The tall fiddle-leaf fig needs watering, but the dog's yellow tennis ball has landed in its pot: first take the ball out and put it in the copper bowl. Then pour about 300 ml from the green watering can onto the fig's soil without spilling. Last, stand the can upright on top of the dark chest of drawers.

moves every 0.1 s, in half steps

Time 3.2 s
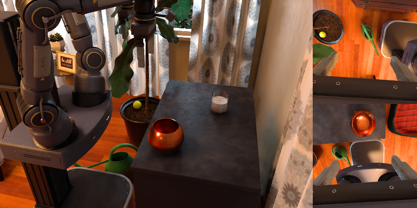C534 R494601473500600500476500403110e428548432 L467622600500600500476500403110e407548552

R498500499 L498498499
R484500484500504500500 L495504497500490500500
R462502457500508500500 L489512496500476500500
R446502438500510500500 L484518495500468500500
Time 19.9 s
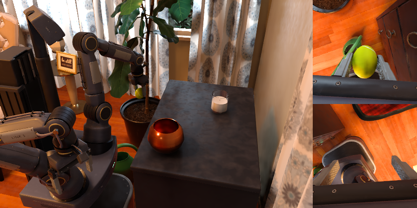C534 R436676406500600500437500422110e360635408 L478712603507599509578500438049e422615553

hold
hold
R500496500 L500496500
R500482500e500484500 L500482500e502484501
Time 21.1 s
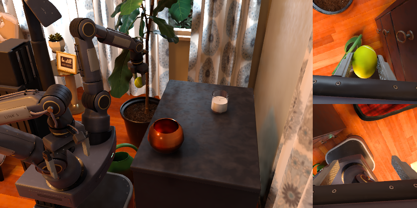C534 R436658406500600500437500422110e360617408 L478693603507599509578500438049e422598553

hold
L500500500
hold
hold
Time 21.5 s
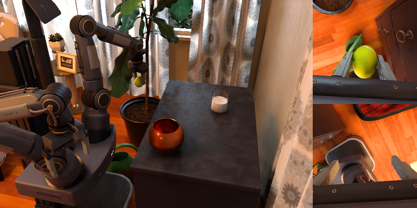C534 R436658406500600500437500422110e360616408 L478693603507599509578500438049e423596553

L533476480496514502500
L565452459494526506500
R500500500 L578440446494532506500
L575440439495532504500
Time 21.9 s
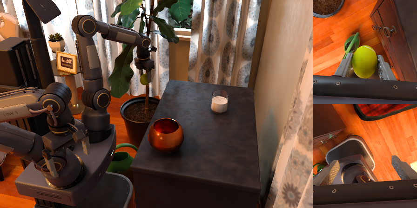C534 R436658406500600500437500422110e360616408 L489685596505600505568500427049e424597556

L570440434495532504500
L565440431498532503500
L561444427499532502500
L559446421497534501500
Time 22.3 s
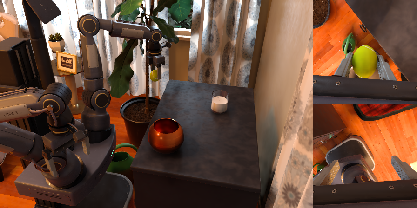C534 R436658406500600500437500422110e360616408 L503673582503600503549501413049e427598562

L554454418497534501500
L552456410497534498500
L547462407497534498500
L543464402497534498500
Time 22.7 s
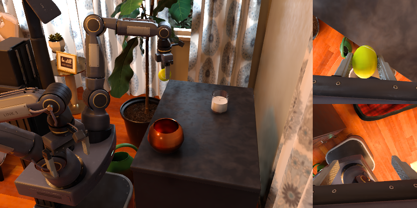C534 R436658406500600500437500422110e360616408 L514663563504600500526499403049e434600567

L536470403497532498500
L532470396498534496500
L525474397498534496500
L521476392498534496500
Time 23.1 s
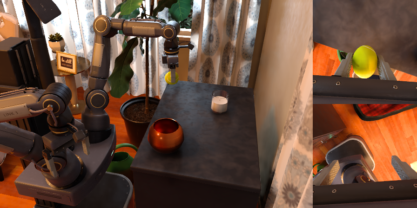C534 R436658406500600500437500422110e360616408 L521657542505600497501497400049e445602571

L514478392498532496500
L507480393498532496500e561518494
L499480391498532496500e561518487
L494482390498532496500e559516479
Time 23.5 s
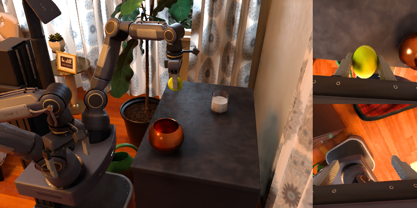C534 R436658406500600500437500422110e360616408 L523653519506600495478496402049e458606569

L488484389499532495500e556512468
L482486392499532495500e551512460
L473484394499530495500e545510454
L468486396500530496500
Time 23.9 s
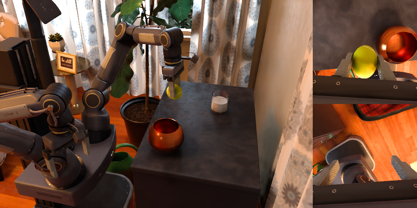C534 R436658406500600500437500422110e360616408 L520650496508599493456497410049e470609561

L463488400500528496500
L460490405500528496500
L460490417500524496500
L467492437499518497500
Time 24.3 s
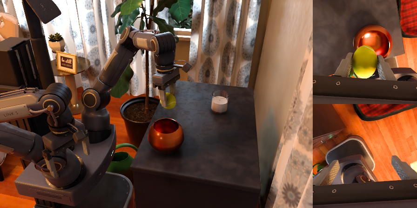C534 R436658406500600500437500422110e360616408 L513648476510599492439500420049e476610549

L480494467498510499500
L492498491498504499500
hold
L499498502
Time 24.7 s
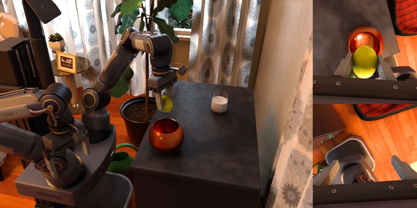C534 R436658406500600500437500422110e360616408 L510648471510599491436500423049e476610547

L499500502500498500500
L499522502502486504500
L500544500503474506500
L501554498502468508500e516512496
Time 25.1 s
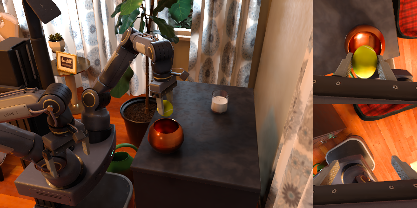C534 R436658406500600500437500422110e360616408 L511654471508599494446499416049e477610546

L500554500502466508500
L500552500502464508500
L500548500501464505500
L500548500501466503500
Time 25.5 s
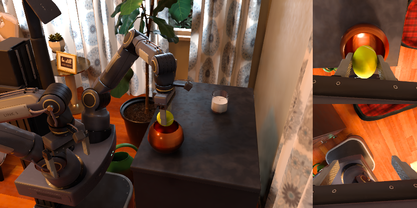C534 R436658406500600500437500422110e360616408 L511665471504600497470498405049e480612545

L500546500499466502500
L500544500497464501500
L500544500497462501500
L500544500497466501500
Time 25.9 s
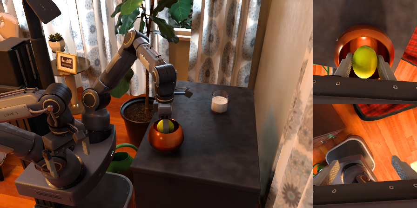C534 R436658406500600500437500422110e360616408 L511675470504600497495497400049e480612545

L500542500497468501500
L500538500500478500500
L500528500500492500500
L499518502
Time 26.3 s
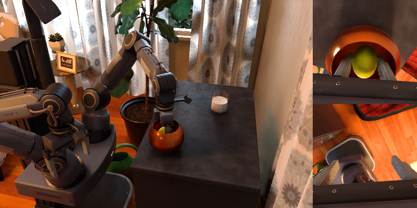C534 R436658406500600500437500422110e360616408 L512683470504600497508497400049e481613544

L499504502498500499521
Le505504503
L499498502500500500500
hold
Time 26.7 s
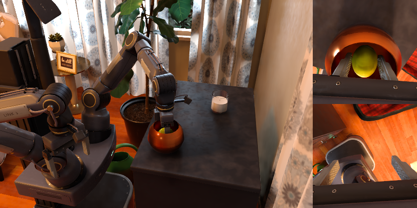C534 R437658406500600500437500422110e360616408 L512683470504600497508496400060e482614545

hold
hold
hold
hold
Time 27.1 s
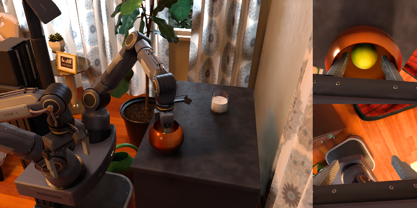C534 R436658406500600500437500422110e360616408 L512683470504600497508496400067e482614545

L497498501500500500494
hold
hold
hold
hold
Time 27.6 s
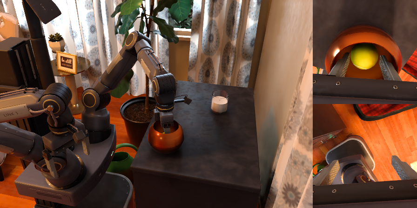C534 R436658406500600500437500422110e360616408 L511683470504600497508496400061e482614545

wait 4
L499498502500500500503
hold
hold
L498500503
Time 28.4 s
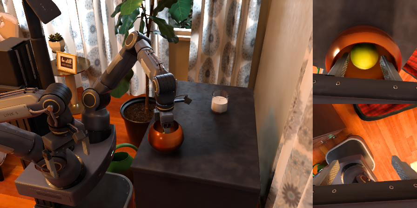C534 R436658406500600500437500422110e360616408 L511683470504600497508497400064e482614544

hold
hold
hold
hold
L498486499500492500500
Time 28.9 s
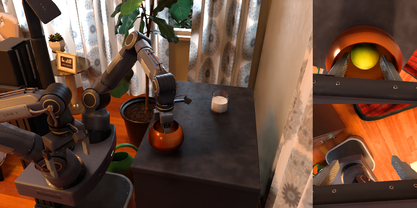C534 R436658406500600500437500422110e360616408 L511683470504600497509497400064e482614545

L498472499497482501500
L497454501497472501500
L498440503499464502500
L496424502499460502500
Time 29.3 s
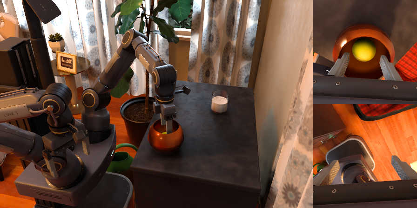C534 R436658406500600500437500422110e360616408 L511673470504600497530496405064e478611544

L493420508497460501500
L482420531498460499500
L471428557499460502500
L465440577499462502500
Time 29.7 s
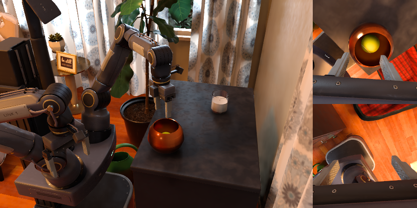C534 R436658406500600500437500422110e360616408 L507657478504600496556495417064e470606548

L465456584499462502500
L462478589499462502500
L462496594499462502500
L461512600499460502500
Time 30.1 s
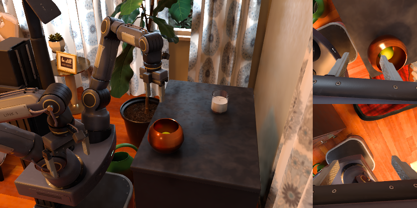C534 R436658406500600500437500422110e360616408 L499654497505600496577494436064e454601560

L462524601499460502503
L463534596499464502500
L462540598499464502500
L460546597499464502500
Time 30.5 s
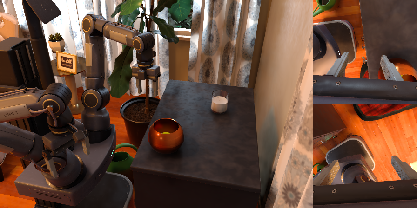C534 R436658406500600500437500422110e360616408 L491661517504600496591494459067e432600569

L461548595499462502500
L461550591499462502500e405508496
L461550588500462504500
L460552585499462506500
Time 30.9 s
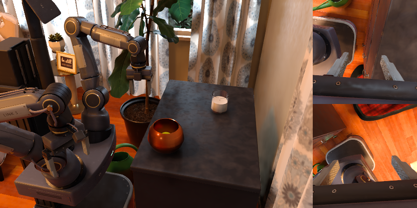C534 R436658406500600500437500422110e360616408 L483672536503600496599496487067e412602569

L462552582499462506500
L463554576500462507500
L461558575499462509500
L464556570498464511500
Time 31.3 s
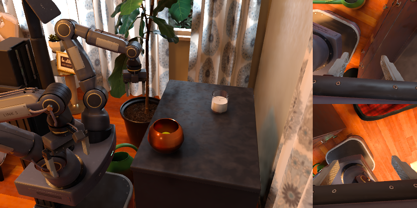C534 R436658406500600500437500422110e360616408 L475684552499600495599502514067e402603564

L465558568499464513503
L466562566501464514500
L468564563501464514500
L469566561501464514500
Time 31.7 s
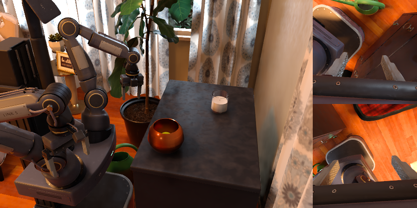C534 R436658406500600500437500422110e360616408 L467697565490599492591512539070e405601561

L471568557503466515500
L473572554504466516500
L476576553503466518500
L478576550503466518500
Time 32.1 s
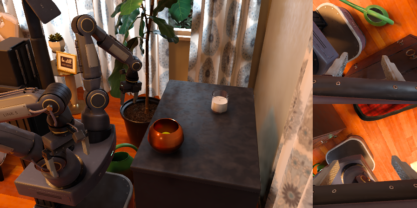C534 R436658406500600500437500422110e360616408 L462713576480597490576522561070e421598563

L479578548506466517500
L480582546506466517500
L483584546508466518503
L486584540509468517500
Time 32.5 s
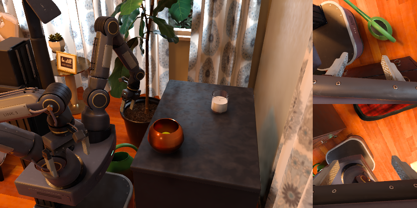C534 R436658406500600500437500422110e360616408 L458730586470594487555528579072e445603572

L485586538509468517500
L488588532510468515500
L489590531512468516500
L494590527512468516500
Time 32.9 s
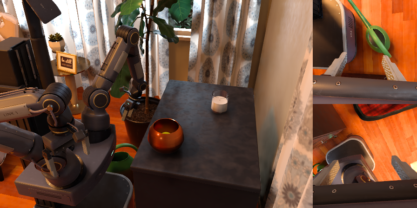C534 R436658406500600500437500422110e360616408 L455749593461591485532528591073e467618583

L495592525513468514500
L497596521515466513500
L498598520515466513500
L500596516516468512500e549602526
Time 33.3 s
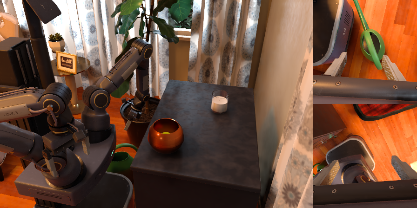C534 R436658406500600500437500422110e360616408 L455770597455588484505520598073e483639590

L501598514516468509503e543606522
L502588513515472506500e529588517
L501572510513476505500e522576510
L501542505508486502500
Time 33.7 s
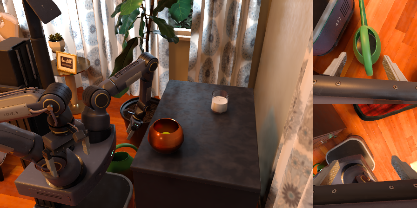C534 R436658406500600500437500422110e360616408 L455787599453587483485511598076e490658594

hold
L500500500
hold
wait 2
L500498500
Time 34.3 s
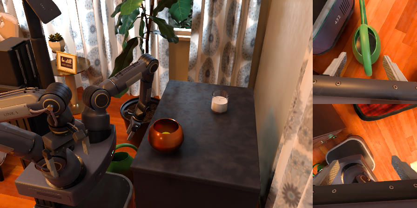C534 R436658406500600500437500422110e360616408 L455788599454587484485510598076e490660594

hold
L501498498
hold
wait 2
L492530498506490501500
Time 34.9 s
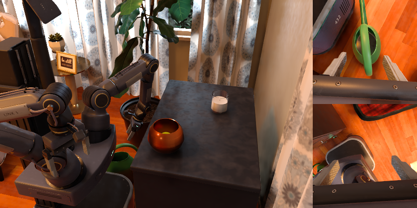C534 R436658406500600500437500422110e360616408 L455788599454587484485510598076e490660594

L487562495512480503500
L482576492511478504500
L482572492511482502500
L477568491508486502500
